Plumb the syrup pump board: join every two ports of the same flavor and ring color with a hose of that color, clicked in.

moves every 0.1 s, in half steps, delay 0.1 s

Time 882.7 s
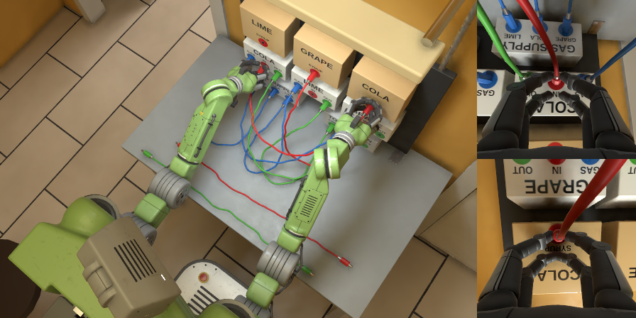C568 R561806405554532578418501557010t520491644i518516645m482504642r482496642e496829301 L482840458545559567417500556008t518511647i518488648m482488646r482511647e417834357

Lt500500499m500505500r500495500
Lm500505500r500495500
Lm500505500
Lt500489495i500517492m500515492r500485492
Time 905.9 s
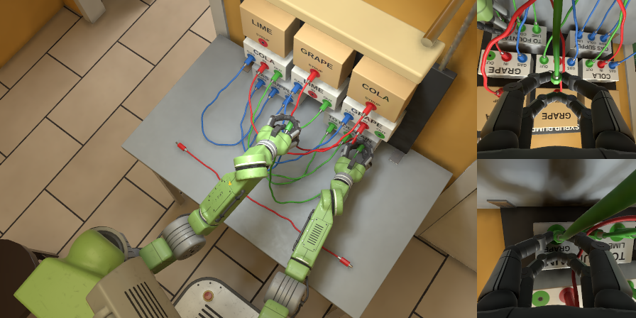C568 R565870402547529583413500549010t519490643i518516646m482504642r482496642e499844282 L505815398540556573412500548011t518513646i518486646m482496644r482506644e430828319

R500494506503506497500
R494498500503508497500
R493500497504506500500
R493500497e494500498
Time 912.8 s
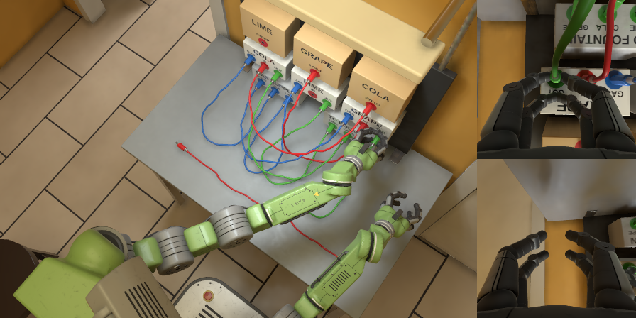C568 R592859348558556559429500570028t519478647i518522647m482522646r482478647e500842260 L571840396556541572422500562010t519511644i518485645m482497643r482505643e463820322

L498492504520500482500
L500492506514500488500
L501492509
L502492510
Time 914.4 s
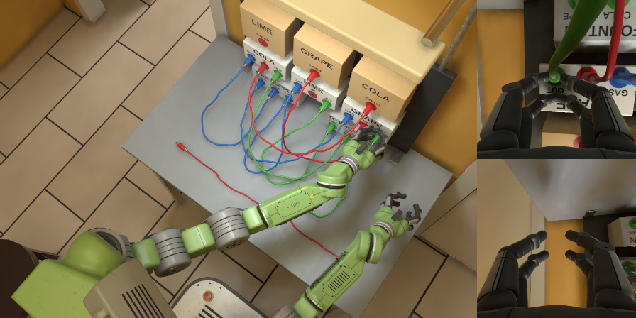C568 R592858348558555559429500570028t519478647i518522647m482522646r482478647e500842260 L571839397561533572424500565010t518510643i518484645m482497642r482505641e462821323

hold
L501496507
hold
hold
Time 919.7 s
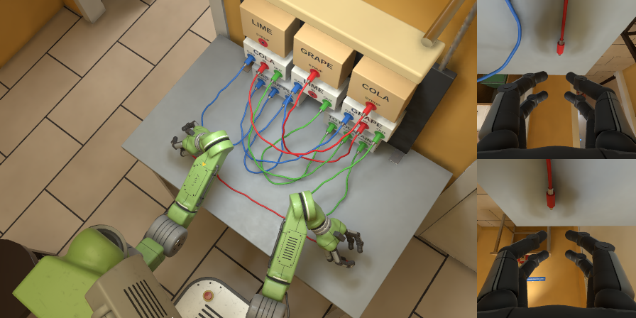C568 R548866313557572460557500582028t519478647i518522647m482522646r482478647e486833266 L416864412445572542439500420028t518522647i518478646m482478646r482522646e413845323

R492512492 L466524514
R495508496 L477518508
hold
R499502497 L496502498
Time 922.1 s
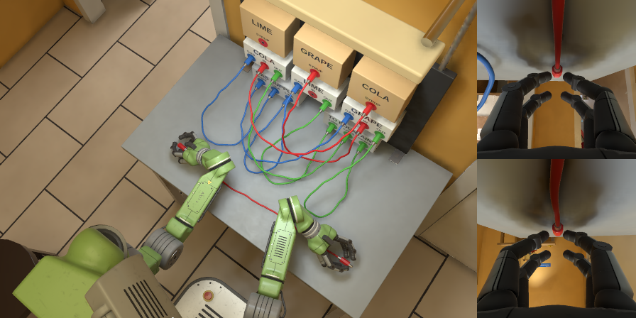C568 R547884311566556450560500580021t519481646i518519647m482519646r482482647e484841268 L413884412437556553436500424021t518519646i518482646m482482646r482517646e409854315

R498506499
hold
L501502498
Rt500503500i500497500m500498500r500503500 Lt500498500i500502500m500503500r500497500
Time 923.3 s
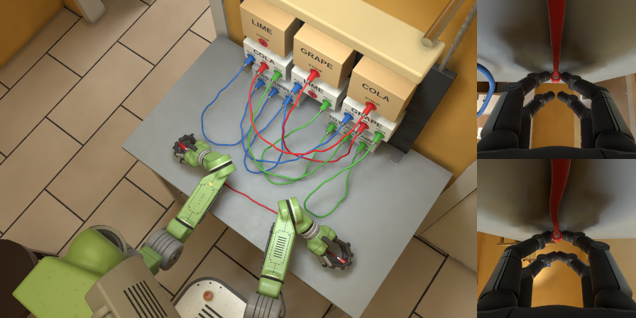C568 R547885311566556450560500580011t518488645i518515646m482505642r482496642e484841269 L413885412437556554435501424012t518513646i518485646m482494644r482505644e409855315

Rt500532479i500453466 Lt500471482i500543471m500535474r500465474
Rt500533479i500452465m500463472r500536472 Lt501472483i500541473m500533476r500467476
Rt500533478i500451463m500463471r500537471 Lt501473484i500541474m500532477r500467477
hold
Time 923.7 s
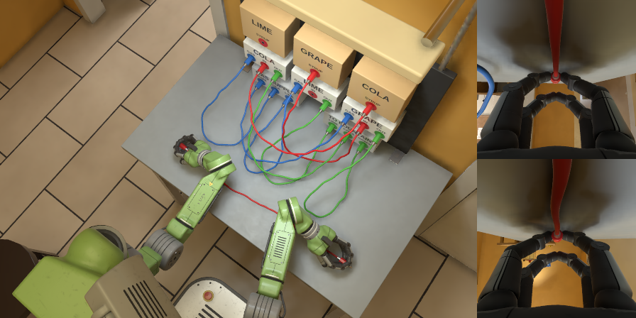C568 R547885311566556450560500580010t518488645i518515646m482505642r482496642e484841269 L413885412437556554435500424011t519512645i518485646m482495643r482504643e409855315

R498496499i500452464 L499496497
R493474501500498500500i500452465m500464472r500536472 L502480496
R484446506500494500500t500531481i500454468m500466475r500534475 L505456493500504500500t500476487i500538478m500529481r500470480
R472420516500480500500t500525486i500461476m500473482r500527482 L511432494500512500500t499482491i500530485m500522488r500478487
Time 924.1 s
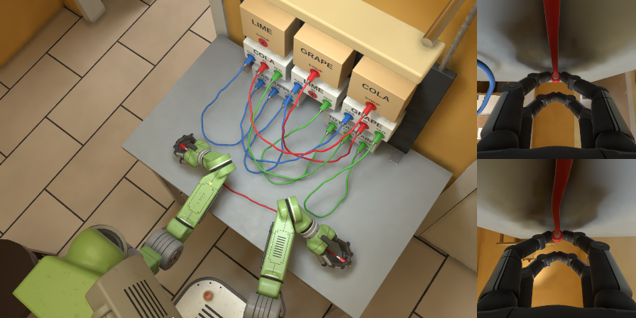C568 R545880312567556451559500581010t518488645i518515646m482505642r482496642e483840268 L413881412437556554435500424011t519512645i518485646m482495643r482504643e409854315

R459404526500466500500t500520490i500468483m500480489r500520489 L519418497500522500500t499488495i500521491m500514494r500486493
R449398539500456500500t500517492i500472487m500484492r500516492 L530408506500534500500t500489495i500520492m500513494r500487494
R444402552500448500500t500520490i500468483m500479488r500521488 L538404514500542500500m500513494
R444410568500444500500t500524487i500464479m500475484r500525484e478502491 L545404521502544501500i500519492m500513494r500488494e499490497
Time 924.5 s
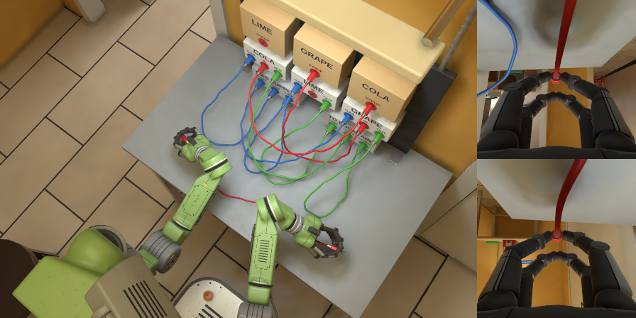C568 R537862319577556470536500593011t518488646i518515646m482506643r482495643e479837263 L419865413449556565422500438012t518513646i518485646m482494644r482505644e408852313

R447418580500444500500t500529483i500457472m500468478r500532478e483502504 L551408528502544501500t500485494i500522491m500516492r500484492e506484511
R450426588500444500500t500537473i500448456m500459463r500541463e485494515 L558412533500544500500t500480491i500529486m500523487r500477487e512480522
R453430593500444500500t500541468i500445448m500455456r500544456 L560414534500546500500t500477488i500533482m500526483r500474483e514476530
R455438598500444500500r500544456 L560418534500546500500t500480490i500529485m500522487r500477487e514474534
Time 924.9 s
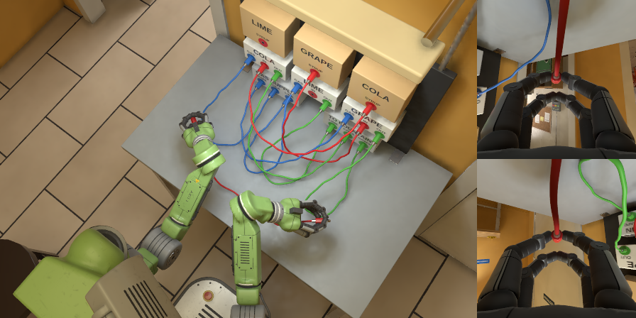C568 R524843340582556508490500600010t518488645i518515646m482505642r482496642e474836263 L432844421475556579404500471012t518513646i518485646m482495644r482505644e410847316

R458442602500444500500 L561418536501546498500t500477487i500533481m500527483r500473483e518472540
R462450608500444500500i500444448 L563422537500546500500t500473485i500537477m500530479r500469479
R466458612501442498500 L564424540500546500500t500470482i500541473m500534475r500466474
R471468616502442501500 L566424540500546500500t500468479i500545467m500538470r500462469
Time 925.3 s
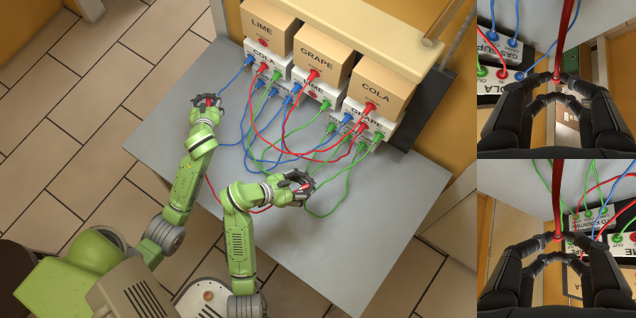C568 R516832364573556540452501588010t518489645i518515646m482505642r482497642e473832271 L446827430503556583400500504011t518512646i518485646m482495644r482504644e414840326

R476478620502444501500 L566424540501546498500t500465476i500549462m500541465r500459464
R485488624502450501500 L566424540501546498500t500464475i500550460m500542463r500458462
R492500624502460501500 L565428542501544498500t500464474i500551458m500543461r500457461
R499508623502472501500 L562436543500542500500
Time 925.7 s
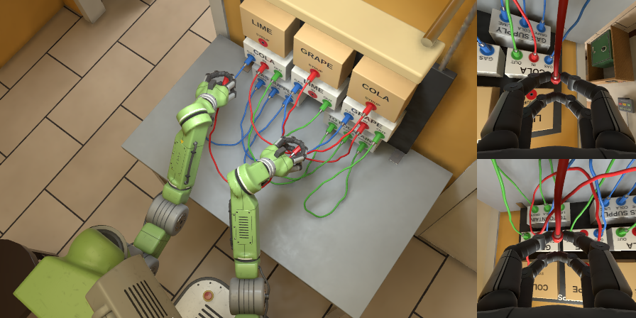C568 R511829391555556562425501566010t518489645i518515646m482505642r482497642e475827282 L461812439529556578406500535010t518512645i518485646m482495643r482504644e417828339

R505512619502484501500 L558446542500538500500
R511514604 L550458540500532500500t500463474i501552456m500543460r500456459
R514514590 L545470538501524498500t500463473i501552455m500544459r500456458
R520512571502498501500 L536480532501516498500
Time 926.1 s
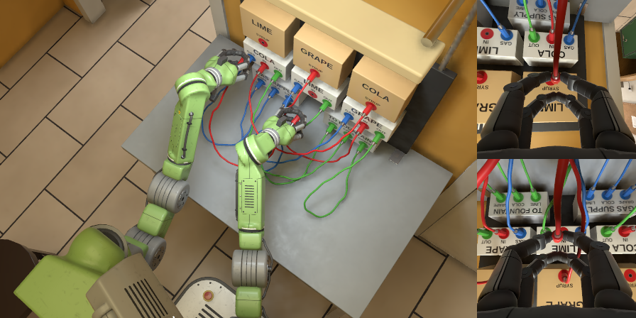C568 R512832415550556566420501560010t518489645i518515646m482505642r482497642e477818299 L473802448547556569417500556010t518511645i518485646m482495643r482504644e420816350

R523510555 L530490526500510500500
R521508537 L523496518
R517504522 L517498511t500465475i501551458m500542462r500458461
R511502509 L508500506t500469481i501546467m500537471r500463470
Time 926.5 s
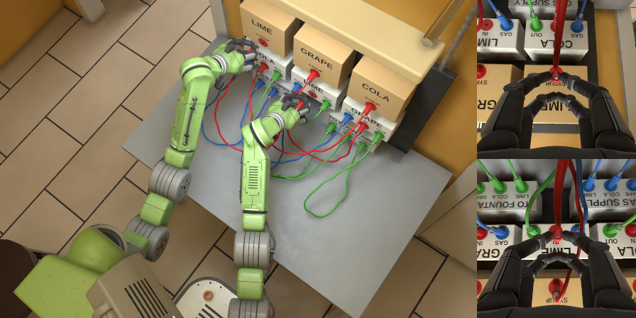C568 R516834425550556566420500560010t518489645i518515646m482505642r482497642e479812307 L478801453550556566420500560010t518511645i518485646m482495643r482504644e422812355

Rt500536474i500448456m500459464r500540464 Lt500475486i501539476m500531479r500469478
Rt500532479i500452465m500464472r500535472 Lt500480490i501532483m500524486r500476485
Rt500527485i500458474m500470480r500529480 Lt500482491i501530485m500522487r500478487
Rt500521489i500465481m500477486r500522486 Li501529485m500522487
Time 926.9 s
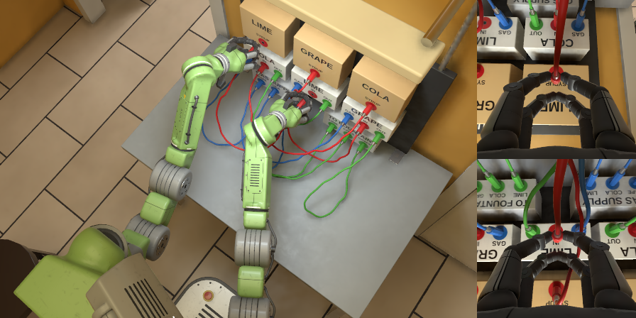C568 R516834425550556567420500560010t518489645i518515646m482505643r482496642e480811307 L478801454550556566420500560011t518512646i518485646m482495644r482505644e422812355

Rt500520490i500467483m500479488r500521488
hold
Li501529485m500521487r500478487
Li501528485
Li501528485
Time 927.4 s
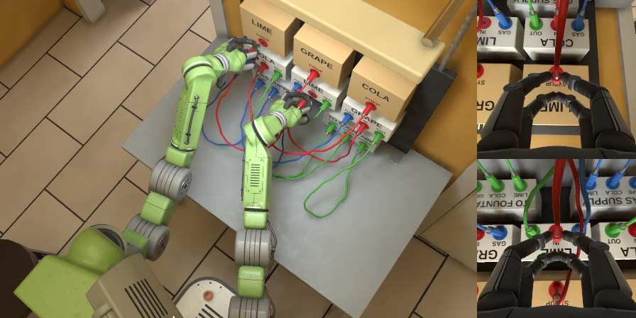C568 R516834425550556567420500560011t518488646i518515646m482506643r482496643e480811307 L478802454550556566420500560012t518513646i518485646m482495644r482505644e422812355

R502498496 Li501529485
L502496496i501529485
Lt500481491i501529485
Li501529485
L500498496i501529485
Li501528485
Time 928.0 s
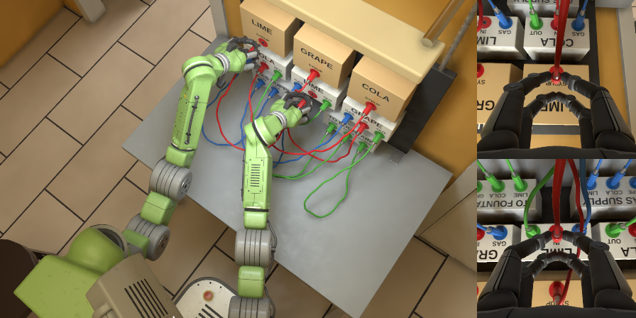C568 R516834425550556567420500560011t518488646i518515646m482506643r482496643e480812307 L479801454550556566420500560012t518513646i518485646m482495644r482505644e422812355

R503502499499500502500 L503502499t500481491i501528486m500521488r500479488
R507512503 L506512502497500501500i501528486
R512518507497500503500 L510518508i501528486
R513520510495500502500 L511520511497500501500i502527486
R513516510497498503500 L511516511497500501500t500482491i502527486
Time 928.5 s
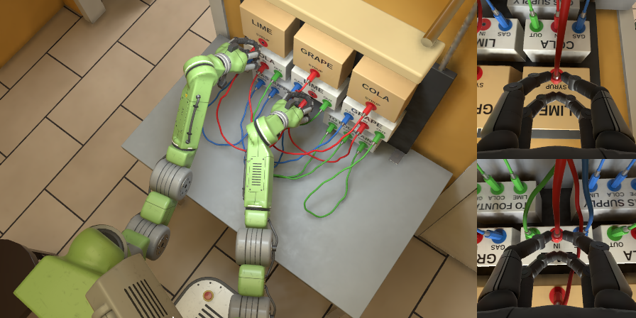C568 R518837427549557566420500560011t518488646i518515646m482505643r482496643e481809309 L480805455549557566420500560012t518513646i518485646m482495644r482505644e423812356

R511512509497498503500 L509510510497500501500i502527486
R512504507497500503500 L510504508499500502500i502527486m500520488r500480488
R510500506 L508498506i502527486
R508500506 L508500506i502527486r500479488
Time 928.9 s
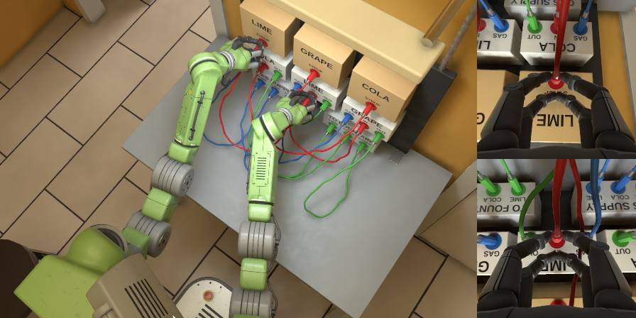C568 R520839430547560565419500559011t518488646i518515646m482505643r482496643e483806312 L482807458549559565420500560012t518513646i518485646m482495644r482505644e424810357

R508500506 L508498508i502527486m500521488
R510498508 L510498508i502527486
R511498511 L511498509t500479490i502530484m500523486r500477486
R510498508t500524487i500464479m500475484r500525484 L513500510t500475486i502535479m500529481r500471480
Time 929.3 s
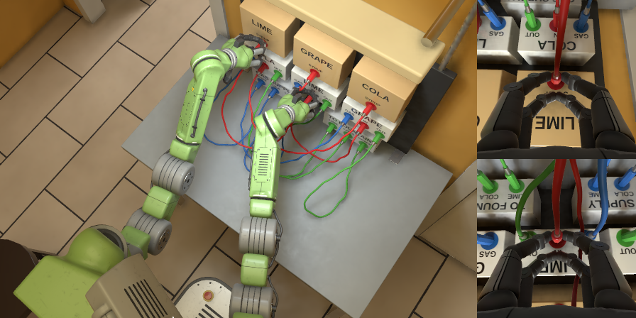C568 R522839432547560565419500559011t519488646i518515646m482505643r482496643e484803315 L483807460549559565420500560012t519513646i518485646m482495644r482505644e425808359

R509500504t500528484i500458473m500470479r500530479 Lt500472483i502540474m500533476r500467475
Rt500532480i500454467m500465473r500535473 Lt499468480i501544469m500537471r500463470
Rt499535476i500450460m500461467r500539467 Lt499465477i501548463m500541465r500459465
Rt499538472i500447454m500458461r500542461 Lt499462472i501553455m500545457r500455457
